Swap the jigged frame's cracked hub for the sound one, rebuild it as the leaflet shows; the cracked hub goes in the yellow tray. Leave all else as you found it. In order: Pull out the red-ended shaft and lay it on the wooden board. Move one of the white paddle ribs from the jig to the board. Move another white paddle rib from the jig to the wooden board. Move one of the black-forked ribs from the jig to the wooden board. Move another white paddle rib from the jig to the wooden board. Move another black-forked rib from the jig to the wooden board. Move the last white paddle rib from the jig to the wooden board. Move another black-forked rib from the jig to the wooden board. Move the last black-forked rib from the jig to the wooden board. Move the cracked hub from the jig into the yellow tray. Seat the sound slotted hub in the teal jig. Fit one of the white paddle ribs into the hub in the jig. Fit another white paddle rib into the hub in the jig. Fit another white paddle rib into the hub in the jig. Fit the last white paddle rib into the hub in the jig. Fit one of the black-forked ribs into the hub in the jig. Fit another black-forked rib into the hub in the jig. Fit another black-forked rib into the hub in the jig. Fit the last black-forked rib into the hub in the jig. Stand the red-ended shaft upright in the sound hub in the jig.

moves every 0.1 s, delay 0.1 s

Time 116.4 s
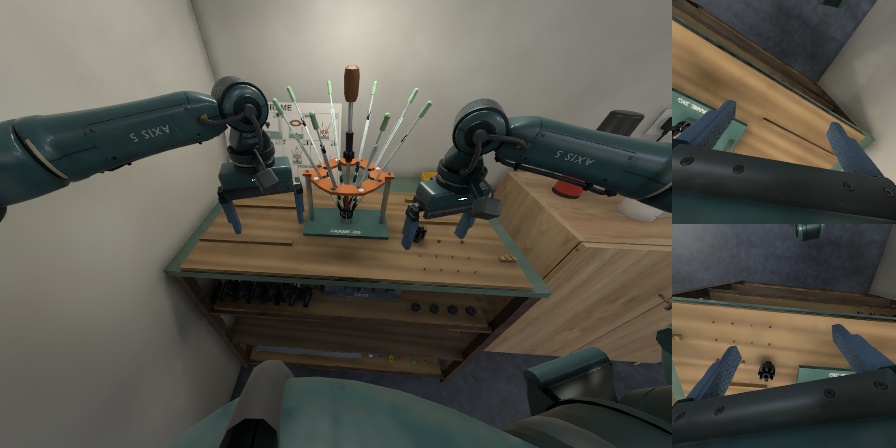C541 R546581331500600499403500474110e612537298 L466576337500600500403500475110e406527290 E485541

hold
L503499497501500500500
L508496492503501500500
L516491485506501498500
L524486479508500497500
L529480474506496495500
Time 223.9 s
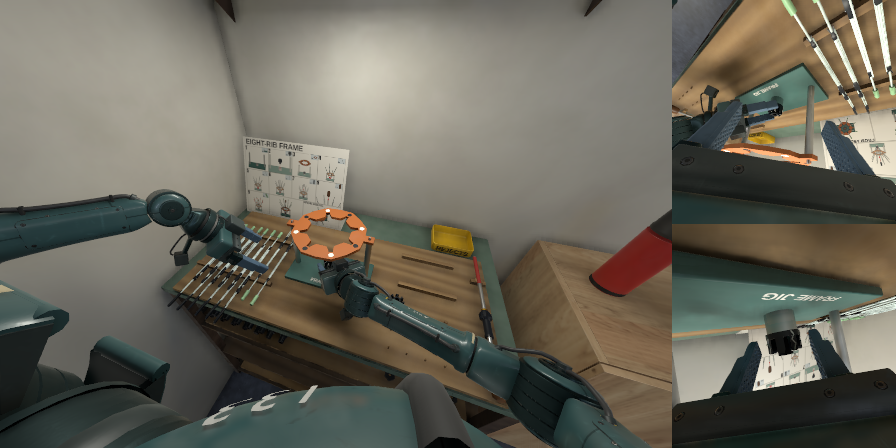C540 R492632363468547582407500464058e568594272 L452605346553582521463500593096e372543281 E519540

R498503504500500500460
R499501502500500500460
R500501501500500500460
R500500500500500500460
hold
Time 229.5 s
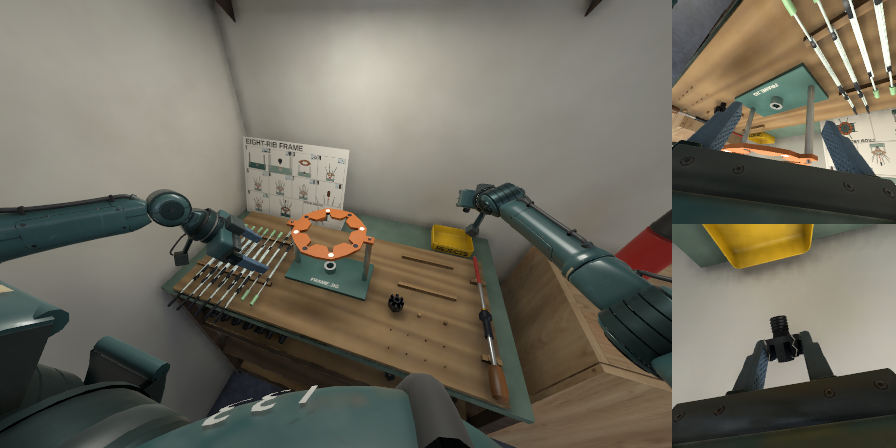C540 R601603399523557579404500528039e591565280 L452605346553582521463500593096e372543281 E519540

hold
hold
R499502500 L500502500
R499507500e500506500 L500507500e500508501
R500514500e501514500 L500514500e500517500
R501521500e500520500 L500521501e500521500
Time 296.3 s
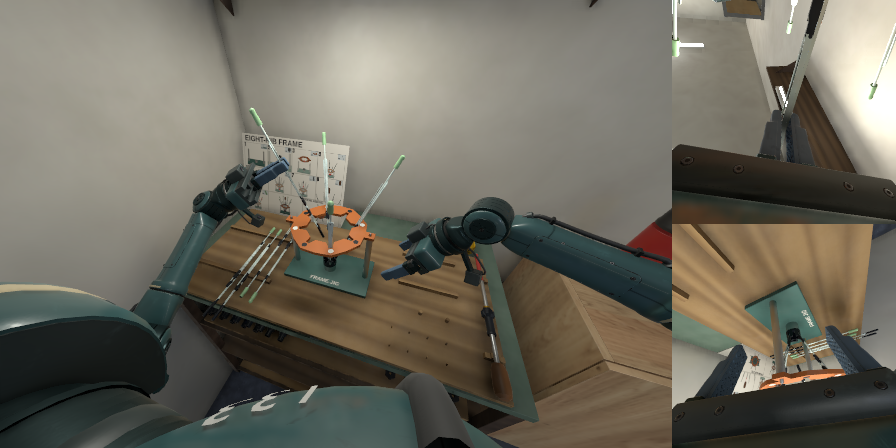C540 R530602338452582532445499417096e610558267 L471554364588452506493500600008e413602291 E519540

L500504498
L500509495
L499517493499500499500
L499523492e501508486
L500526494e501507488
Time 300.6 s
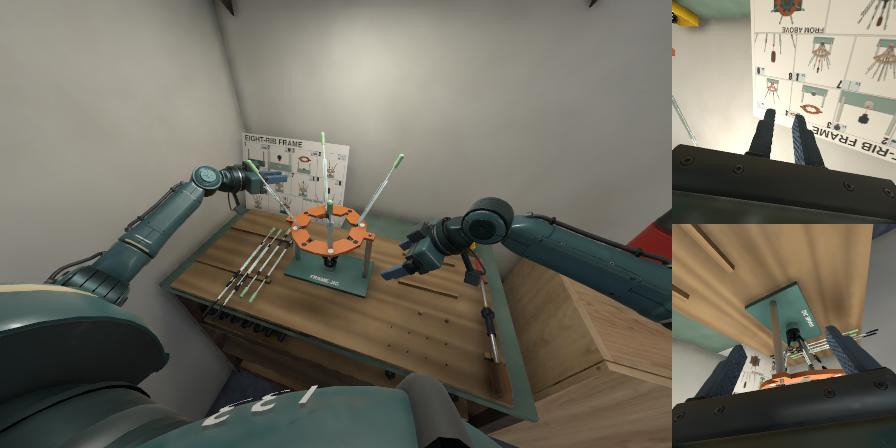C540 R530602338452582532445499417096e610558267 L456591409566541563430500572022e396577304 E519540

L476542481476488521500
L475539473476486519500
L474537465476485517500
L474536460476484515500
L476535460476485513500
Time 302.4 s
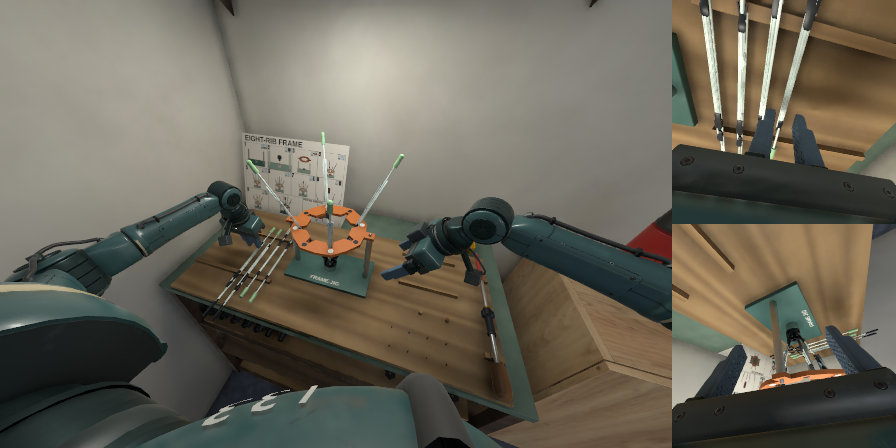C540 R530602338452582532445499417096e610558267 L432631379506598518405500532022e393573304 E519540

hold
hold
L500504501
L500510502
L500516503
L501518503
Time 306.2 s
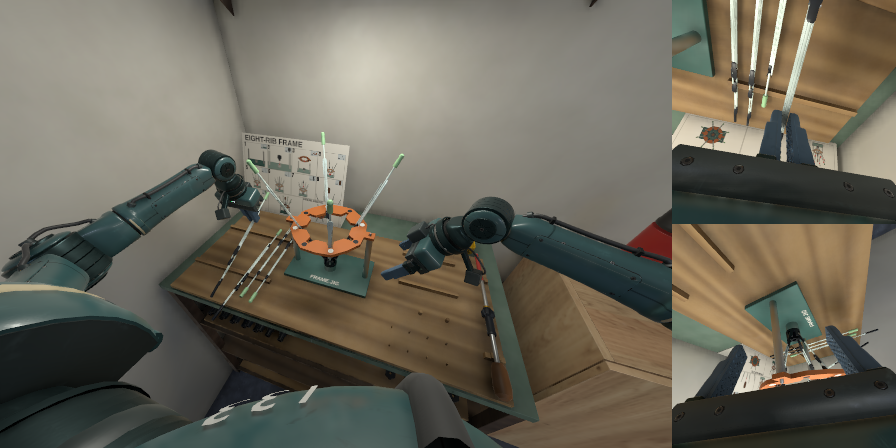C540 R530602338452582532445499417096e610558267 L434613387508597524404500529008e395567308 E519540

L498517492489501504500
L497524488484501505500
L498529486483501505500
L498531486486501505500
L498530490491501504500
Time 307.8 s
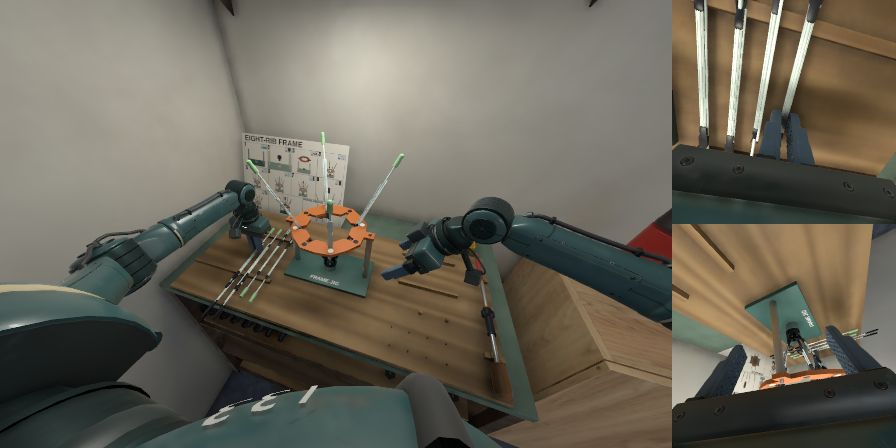C540 R530602338452582532445499417096e610558267 L433638380499600496405500532017e406575312 E519540

hold
hold
hold
L500497500502500499500
L499493499506500498500
L499488499510500497500
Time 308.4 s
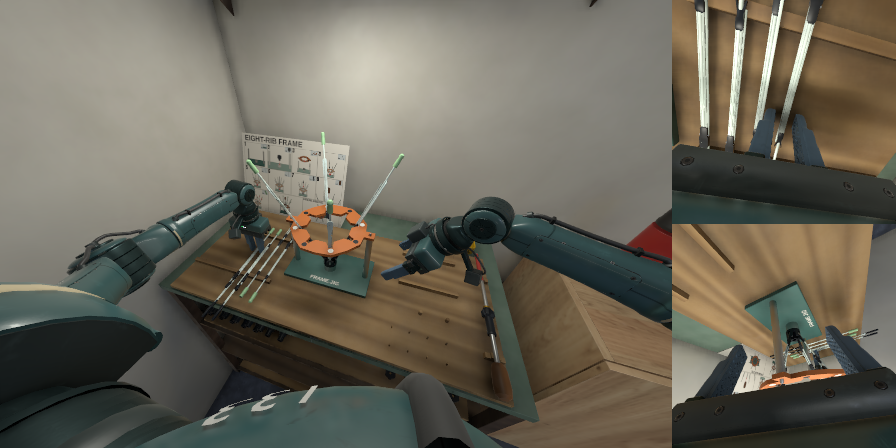C540 R530602338452582532445499417096e610558267 L433637380500600499405500531022e403575311 E519540

L500485499513500496500
L500486499511500496500
L500490499508500497500
L500496499
hold
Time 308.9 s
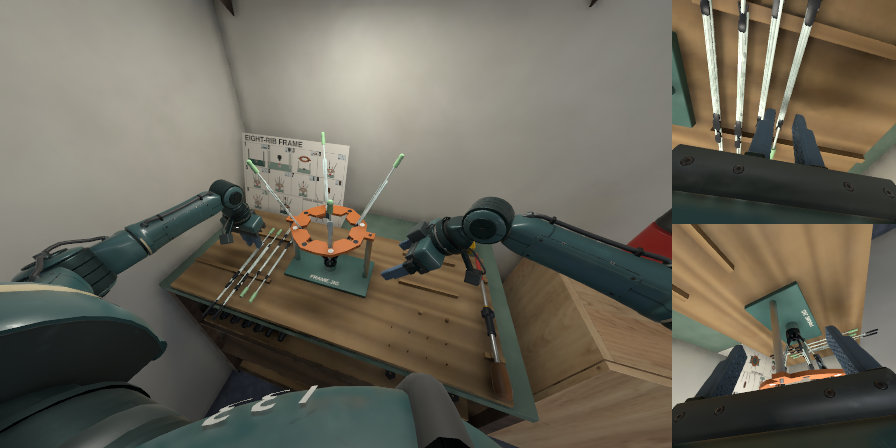C540 R530602338452582532445499417096e610558267 L432631379505598517405500531022e393572304 E519540

L500500500
hold
L500501500
L500505501
L501510502
L501515503500501500500
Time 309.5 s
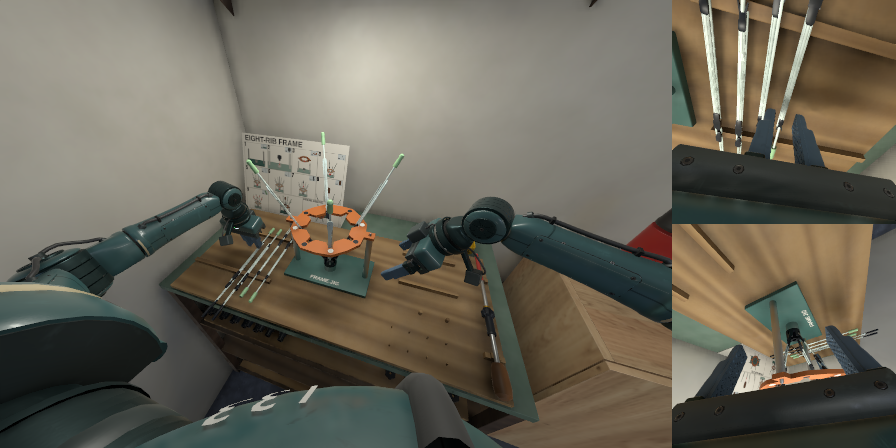C540 R530602338452582532445499417096e610558267 L432633380505598517405500531022e394573304 E519540

L501518504
L501515503
L501509502501500500478
L500504501
L500502501
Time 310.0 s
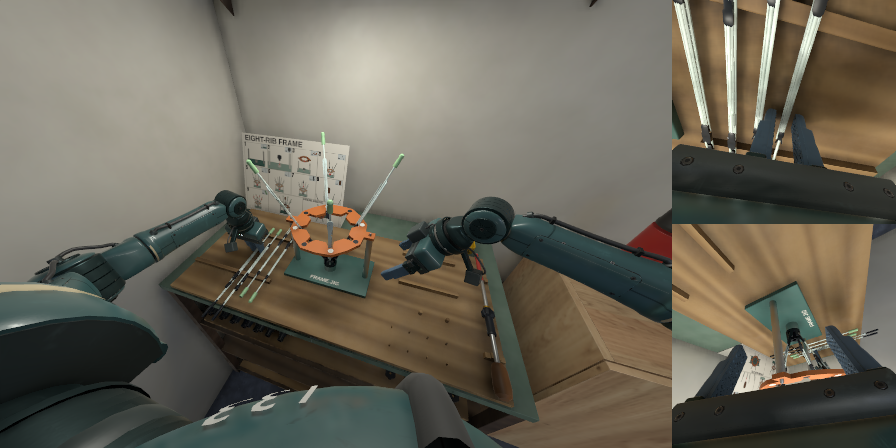C540 R530602338452582532445499417096e610558267 L433640381506598518405500532009e396576305 E519540

hold
hold
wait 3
L500499500
L500495500
L500488500
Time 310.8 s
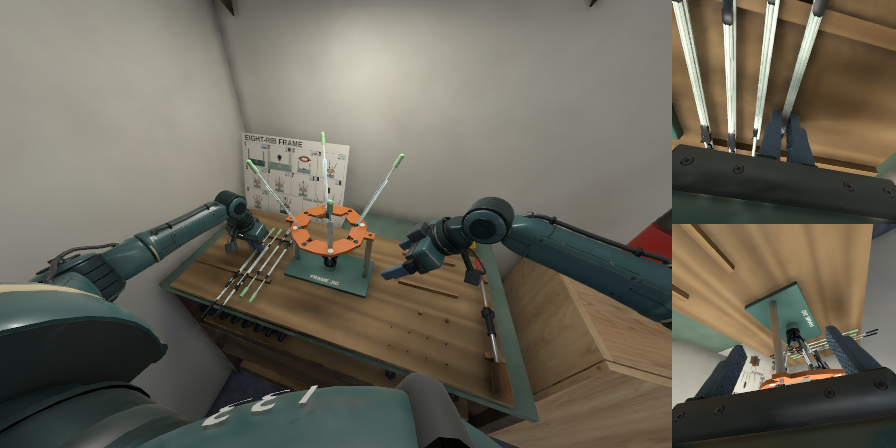C540 R530602338452582532445499417096e610558267 L433639381506598518405500532008e396576304 E519540

L500477500
L500469501e494486502
L501465506502499499500
L502465510504499498500
L503466512504499498500
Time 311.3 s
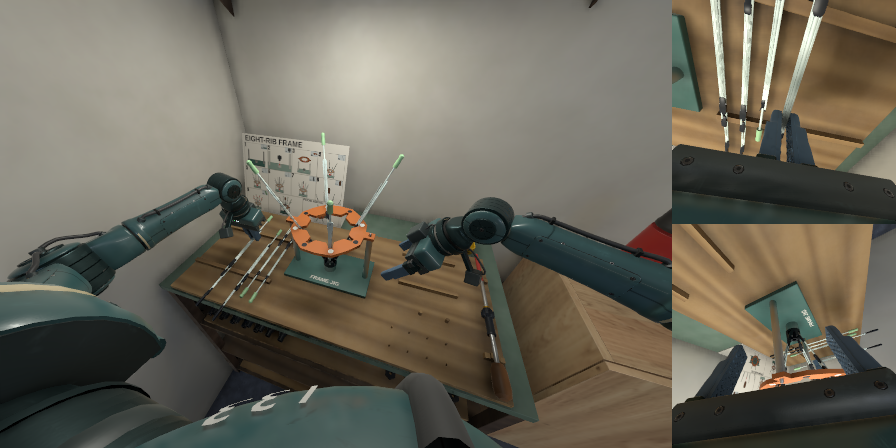C540 R530602338452582532445499417096e610558267 L434623384507598521405500531008e394570306 E519540

L503468512505498499500
L503476510504499499500
L501484507503499499500
hold
L500498501
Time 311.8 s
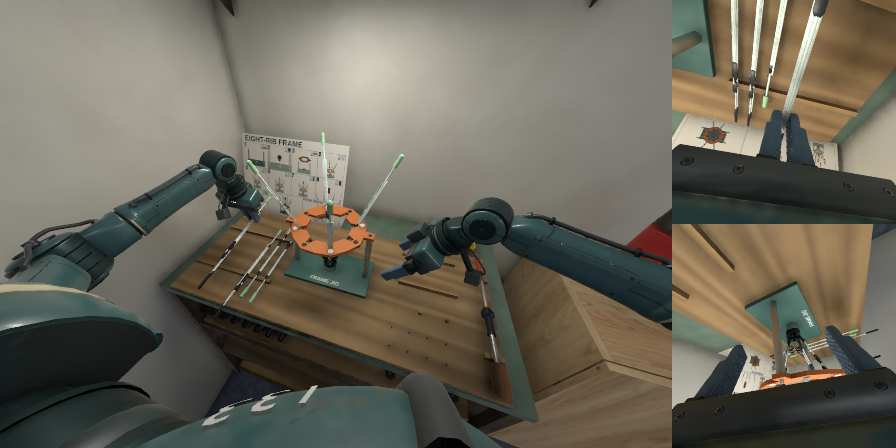C540 R530602338452582532445499417096e610558267 L435612388508596527404500529008e394568307 E519540

hold
hold
L500495502501500500500
L501488505502500499500
L502477510504499499500
L503468514506498498500
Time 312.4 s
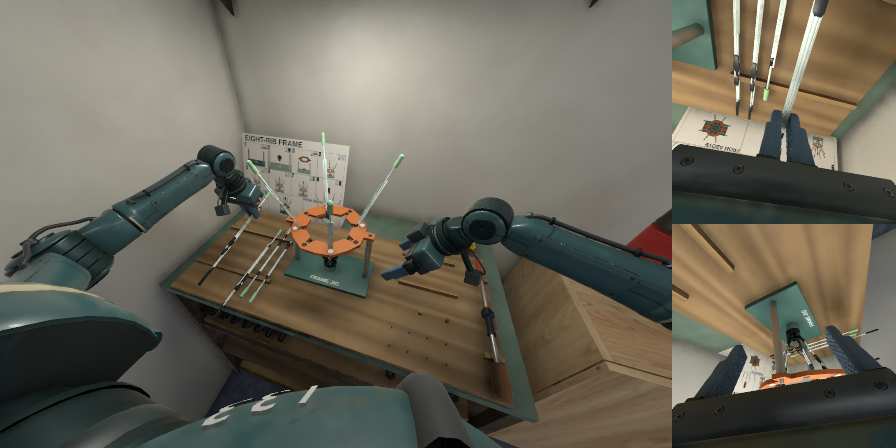C540 R530602338452582532445499417096e610558267 L435605391509594531404500528008e395566308 E519540

L505458518508497498500
L506451521510497497500
L507447522512496497500
L508446521513495497500
L510445519515495497500
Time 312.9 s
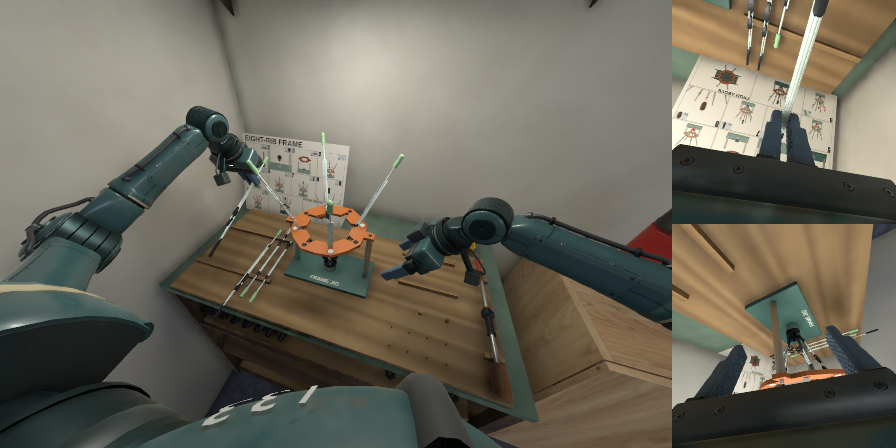C540 R530602338452582532445499417096e610558267 L439580402511587549402500522008e399561314 E519540

L513446517516495497500e506487509
L516446515517494497500
L517445512518493497500
L521447508519492498500
L526448504520492498500
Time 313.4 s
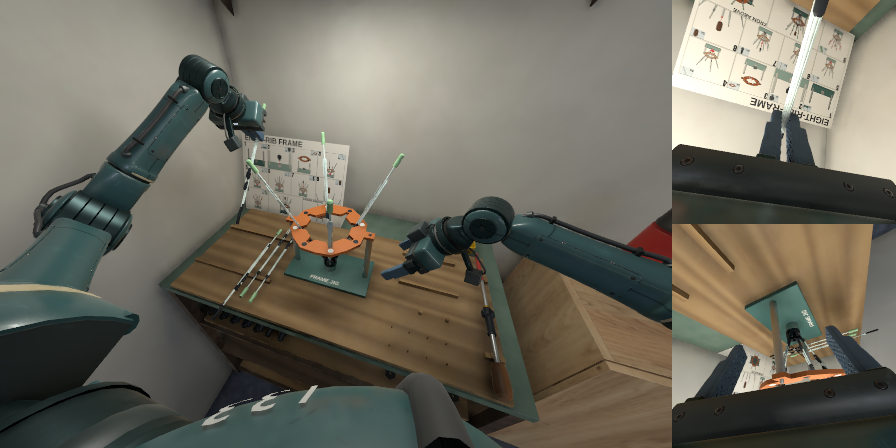C540 R530602338452582532445499417096e610558267 L447550409507566575400500510008e404555319 E519540

L533453499521495498500
L539460494520498499500
L546470489518503499500
L551479484516507499500
L554490480513512499500e510508503
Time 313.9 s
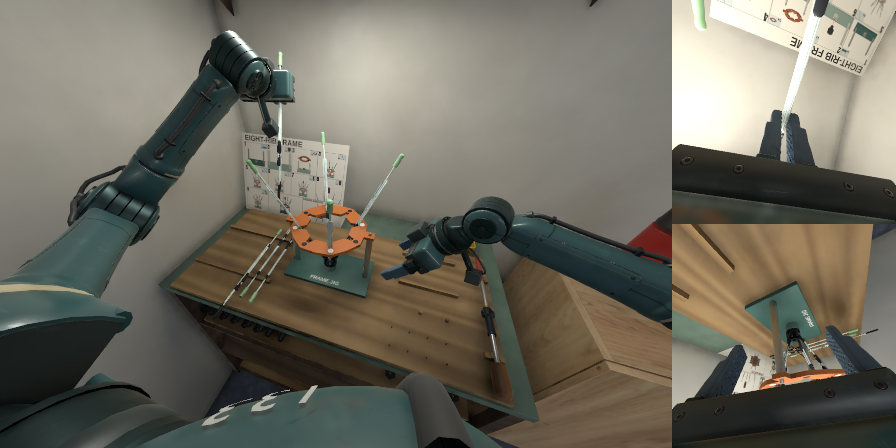C540 R530602338452582532445499417096e610558267 L473530404511533594401500512008e413556324 E519540

L555498478510517498500e505509500
L554505475507521498500
L552510472505524498500
L551514470504525499500
L547516470503523499500
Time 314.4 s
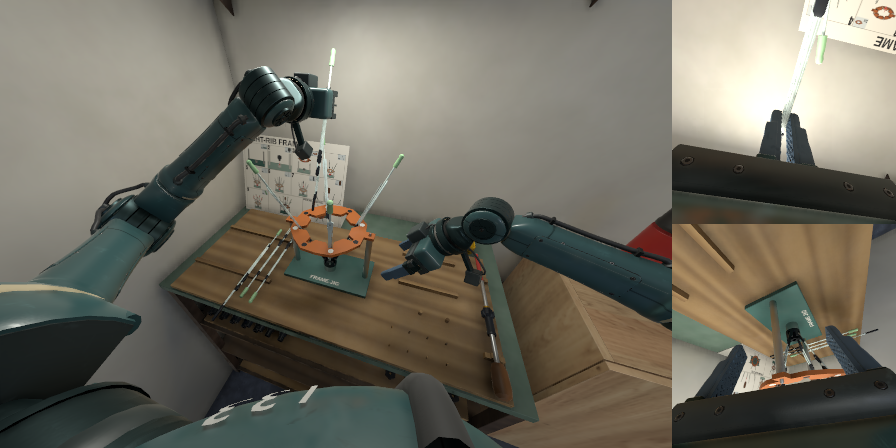C540 R530602338452582532445499417096e610558267 L502534389549522584414500550008e415563323 E519540

L540520474503520498500
L531524480502516498500
L519528489501510499500
L508529497
L502525500e497509494
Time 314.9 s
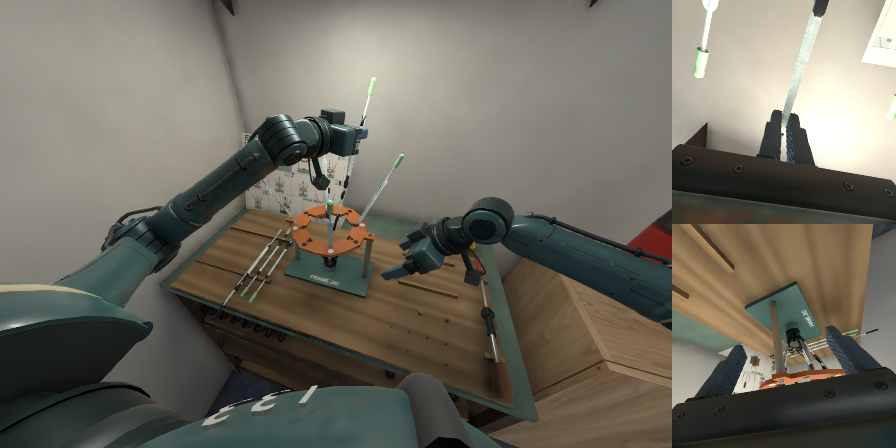C540 R530602338452582532445499417096e610558267 L513547382565518574425500566008e415572319 E519540

L500517500
hold
L500502500
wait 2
L499504501
L498510502
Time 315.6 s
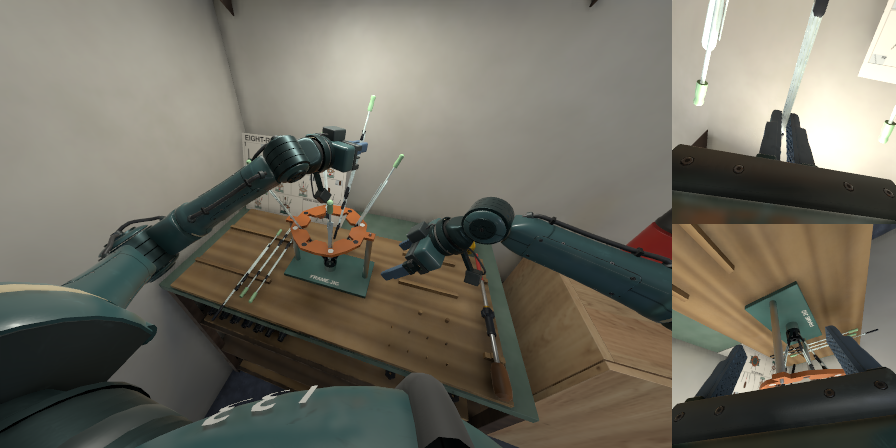C540 R530602338452582532445499417096e610558267 L513551382565518574425500566008e413573318 E519540

L497519504500499499500
L497526504
L498528503
L499525502
L500520500
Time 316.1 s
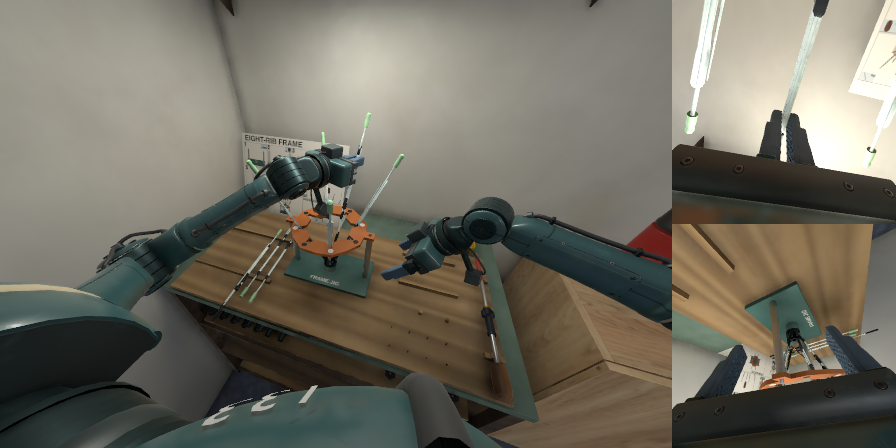C540 R530602338452582532445499417096e610558267 L512564383565518574425501566008e412580313 E519540

L500514500
L500510500
L500508500
L500504500
hold
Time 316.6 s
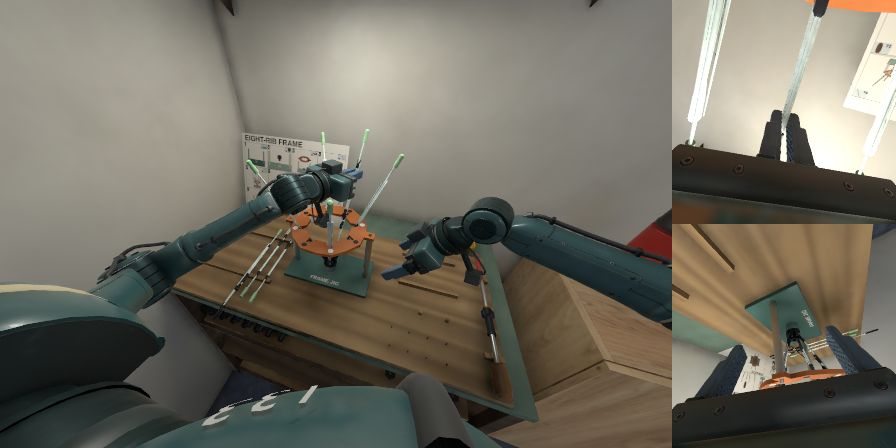C540 R530602338452582532445499417096e610558267 L512570383565518574424501566008e412583311 E519540

L500500500
hold
L500501500
L500504501
L501507502499500501500
L503509504497500502500
L505508506496500503500
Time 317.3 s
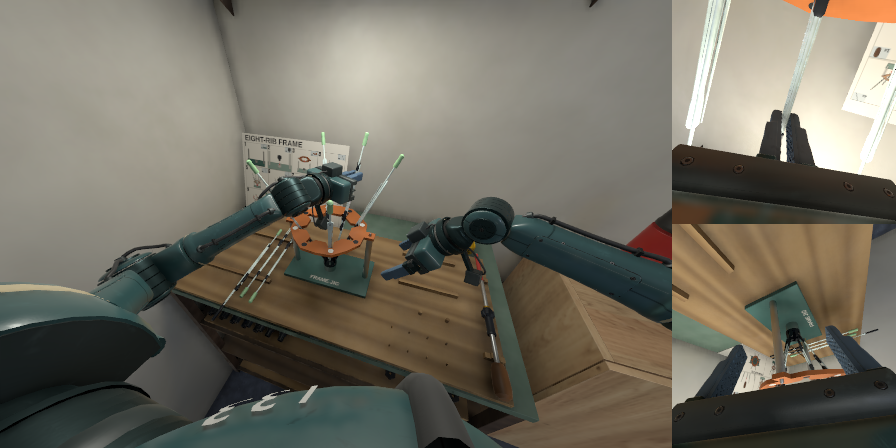C540 R530602338452582532445499417096e610558267 L513572384564520574424501566008e413583312 E519540

L505507506496500503500
L504505504497500503518
L502503503
hold
L501501500
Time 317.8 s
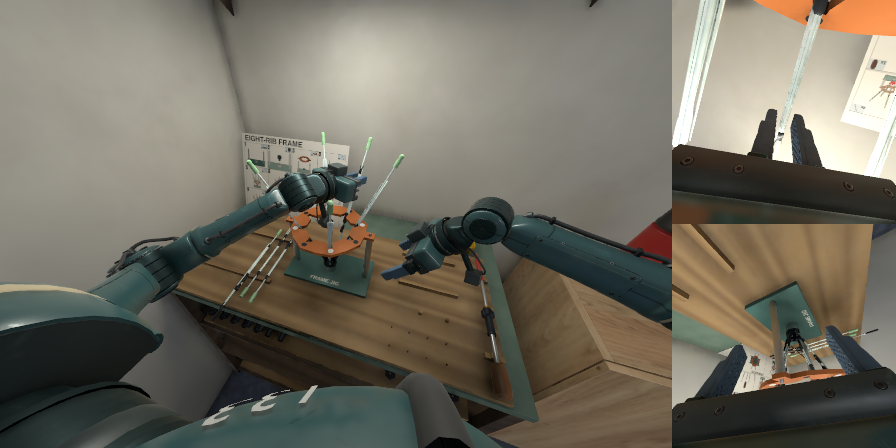C540 R530602338452582532445499417096e610558267 L514575386563526573424501565026e415581314 E519540

hold
hold
L499500500
L496497497
L493493492
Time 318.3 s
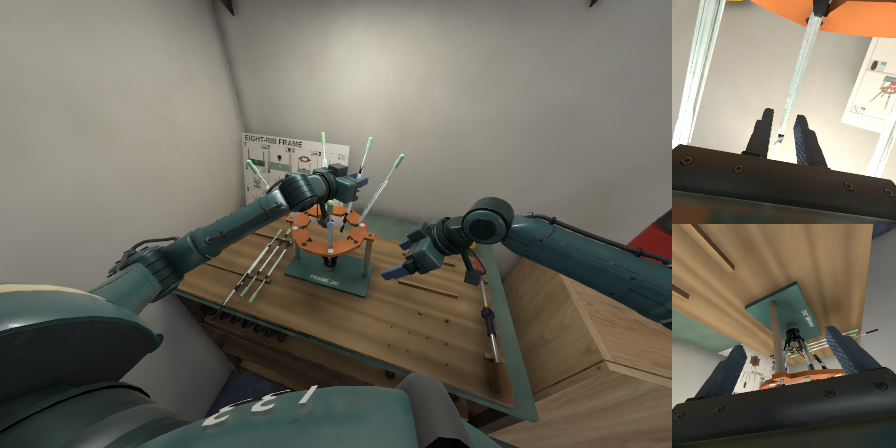C540 R530602338452582532445499417096e610558267 L514574386563526573424501565026e414581314 E519540

L487489484499500501500
L482487477497501503500e476483497
L479489472494503506500
L477494469490504510500
L473498462485506514500
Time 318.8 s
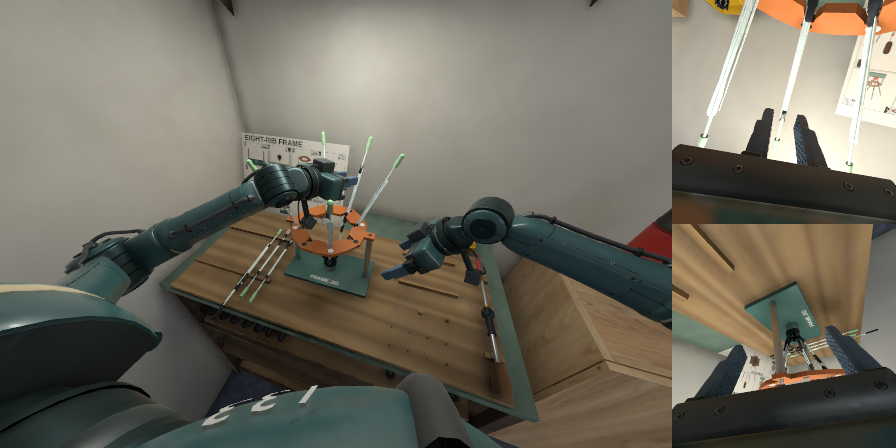C540 R530602338452582531445499417096e610558267 L504569373563537568427500568026e402572312 E519540

L468502455482508518500
L464505452480508521500
L461509452479507522496
L457516458481504522500
L453524467483500519500
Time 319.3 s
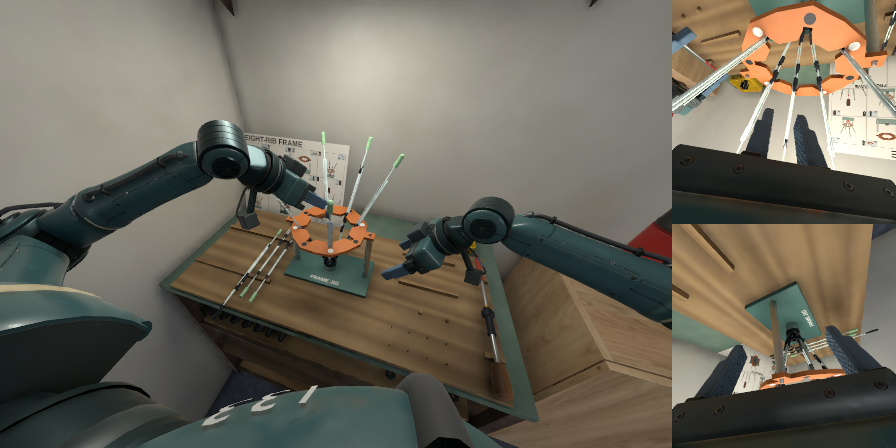C540 R530602338452582532445499417096e610558267 L481574347545580539435500576022e389556307 E519540

L454533483487494514500
L457540498491488509500
L461544509494485505500
L463545517497485502500
L465543522499485501500
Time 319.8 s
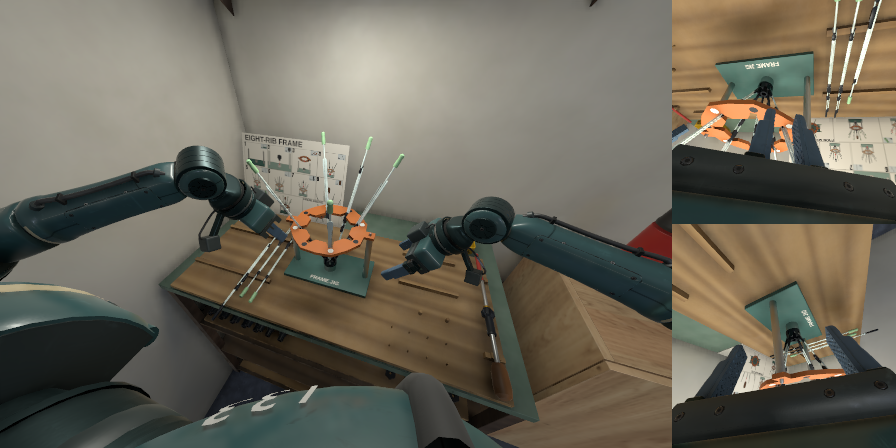C540 R530602338452582532445499417096e610558267 L459596350527589536419500559022e379551295 E519540

L466542525499486501500
L468541528499487501500
L470540530500487500500
L472538530500488500500
L475536529500490500500
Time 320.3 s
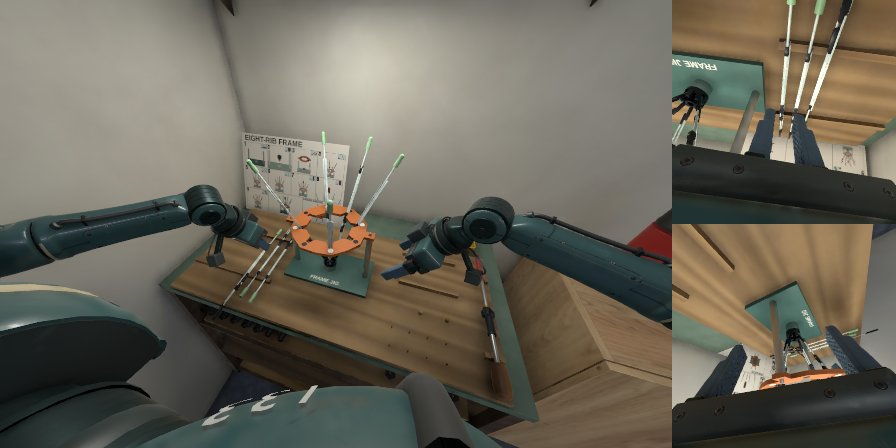C540 R530602338452582532445499417096e610558267 L444616363518590540408500540022e378554293 E519540

L481533526500492500500
L487528521500494500500
L494521514
L500514508
L502507504
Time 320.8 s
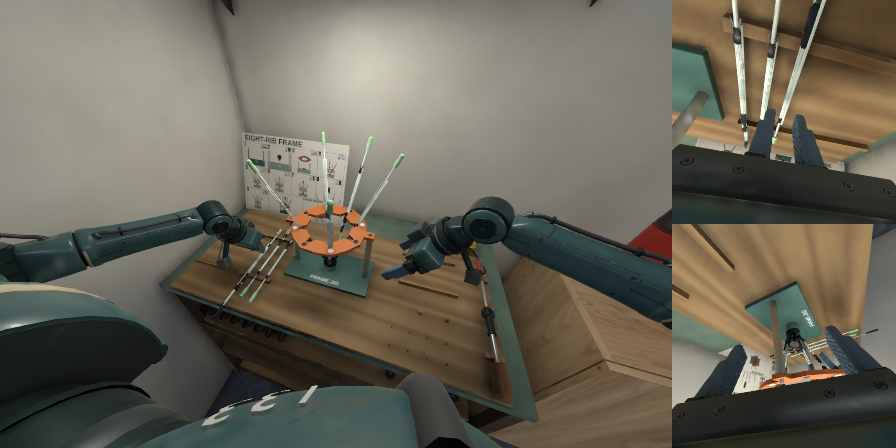C540 R530602338452582532445499417096e610558267 L438630373514590541405501532022e382561296 E519540

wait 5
L500499500
hold
hold
hold
L500504503
L501509505e504503504
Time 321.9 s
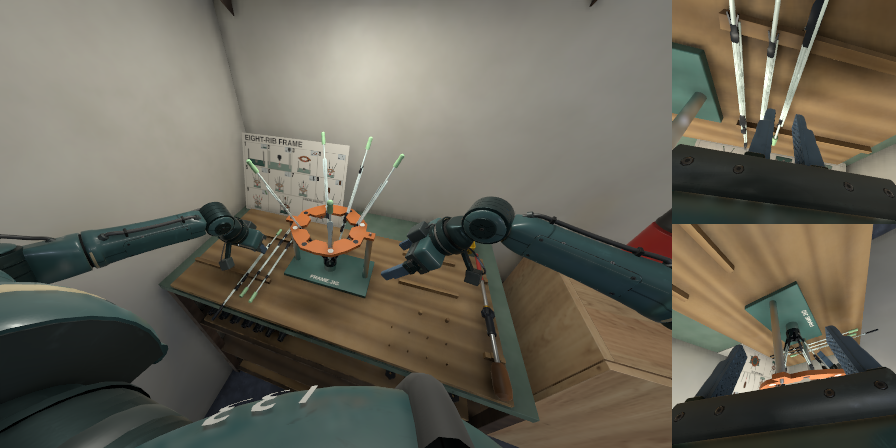C540 R530602338452582532445499417096e610558267 L438631373514590541405500532022e383562296 E519540

L502515508e507506507
L502516509501500501500
L501513507
L500508504500500500478
L500504502
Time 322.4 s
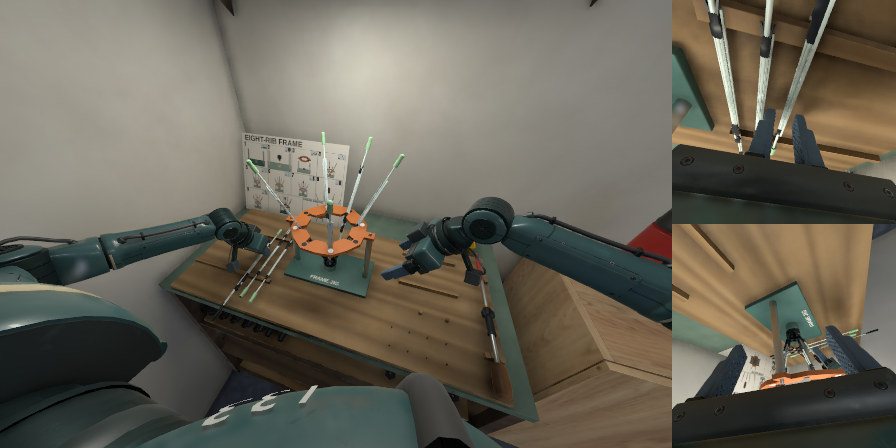C540 R530602338452582532445499417096e610558267 L439638377513590541405500532021e386565299 E519540

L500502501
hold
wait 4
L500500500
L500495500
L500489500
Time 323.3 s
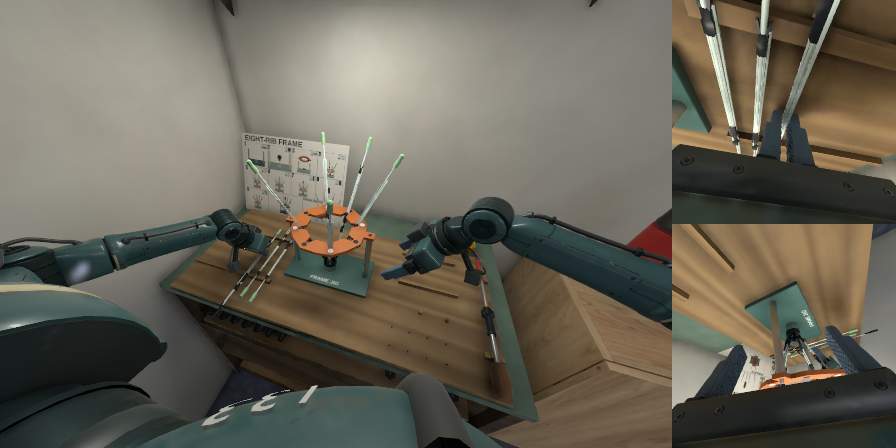C540 R530602338452582532445499417096e610558267 L439638377514590541405500532008e386565299 E519540

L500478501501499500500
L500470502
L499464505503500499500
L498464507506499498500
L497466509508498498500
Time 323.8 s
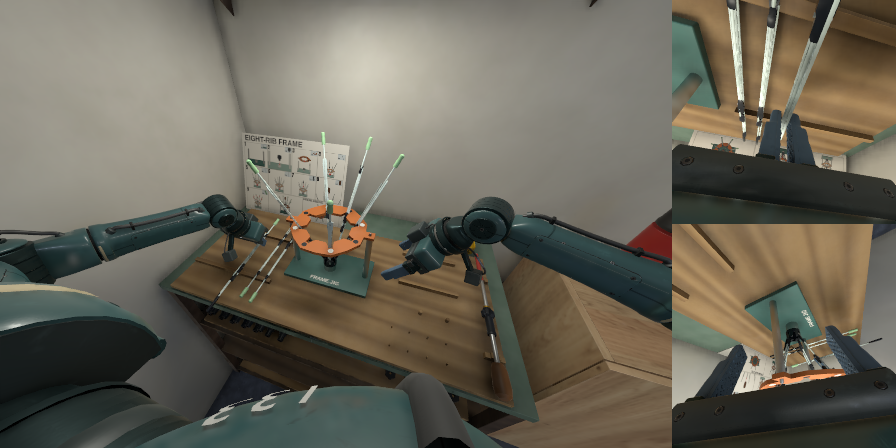C540 R530602338452582532445499417096e610558267 L438624379514588545405500531009e383559297 E519540

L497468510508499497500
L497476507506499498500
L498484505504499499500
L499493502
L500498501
